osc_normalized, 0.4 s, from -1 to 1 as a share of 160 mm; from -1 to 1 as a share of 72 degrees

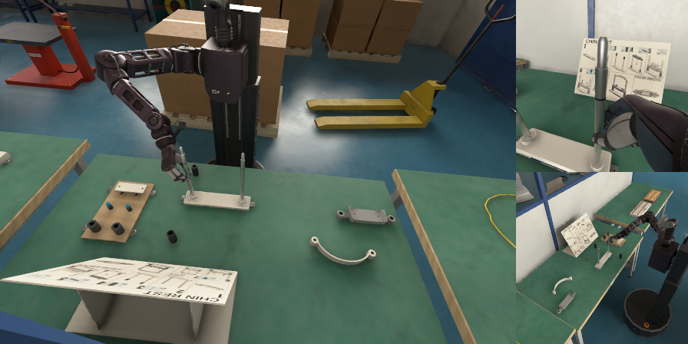R 549 -12 136, 0 60 -80, 100 1 1, 8, tips 12 32 105, 19 53 105, 3 52 104, -8 34 55, -18 33 50. Base. Camera 1042 284 741, -68 -7 -73, -16 98 6

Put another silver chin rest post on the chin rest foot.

[-0.007, 0.007, 0.002, -0.002, -0.002, -0.194, 1.00, 0.000, 0.000, 0.000, 0.000, 0.000, 0.000, 0.000, 0.000, 0.000, 0.000, 0.000, 0.000, 0.000, 0.000, 0.000, 0.000, 0.000, 0.000]
